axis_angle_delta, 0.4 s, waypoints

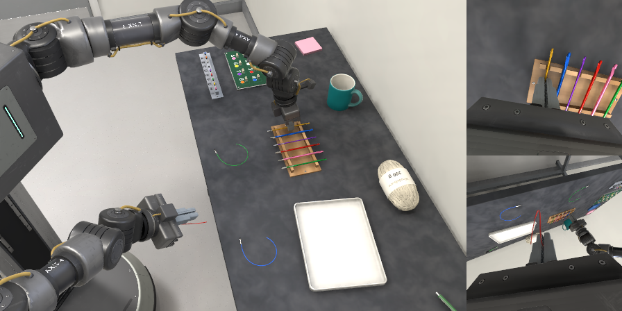R 503 144 167, 35 74 -57, -80 55 23, 2. L 574 628 24, 14 11 -98, 63 -78 0, 2. Camera 857 -299 1081, -29 55 -78, 90 44 -3

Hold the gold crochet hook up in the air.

right gripper: 0.0
left position: -0.3 -0.4 1.4; rotation: 0.87 -0.49 0.00 0.1; gripper: 0.0
